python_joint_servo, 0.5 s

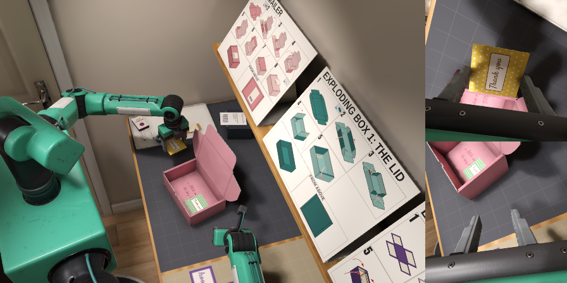R joints 69 50 -92 118 76 -41 3, 499 -81 162, 15 62 -77, 90 -40 -15, 45. L joints 31 54 -38 110 61 -99 134, 513 357 129, 0 1 -100, 99 10 0, 75. Torso joints 732. Base. Camera 141 -590 1335, 32 56 -76, 89 -46 4
right.servo_j([1.197, 0.881, -1.606, 2.061, 1.320, -0.713, 0.053])
right.gripper.move(0.045)
left.servo_j([0.546, 0.950, -0.663, 1.916, 1.061, -1.722, 2.339])
left.gripper.move(0.075)
torso.move(0.732)
base.move(0.000, 0.000, 0.000)

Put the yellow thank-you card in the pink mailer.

right.servo_j([1.198, 0.881, -1.606, 2.063, 1.319, -0.714, 0.055])
left.servo_j([0.616, 0.725, -0.797, 1.978, 0.954, -1.833, 2.527])
left.gripper.move(0.073)
torso.move(0.731)
